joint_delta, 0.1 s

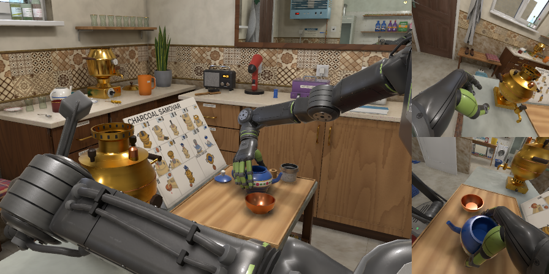R joints 51 38 -34 23 87 -101 -92, 437 -405 810, -40 13 -91, 27 96 2, 96, tips 15 -16 121, 21 108 123, 4 101 125, -13 99 121, -28 103 103. L joints 44 56 -35 79 105 -48 20, 592 295 1034, 7 -81 -58, -100 -9 0, 24, tips 15 -20 124, 15 -74 125, 7 -44 74, -10 -40 66, -22 -39 59. Torso joints 462. Base. Camera 250 688 1279, 30 -91 -28, -95 -32 0

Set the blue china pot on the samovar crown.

R500500500499500500499491t500531507i499484505m500493501r500499500l500502498 L500500500500500500500499t500500500i500500500m500500500r500500500l500500500 B500500500
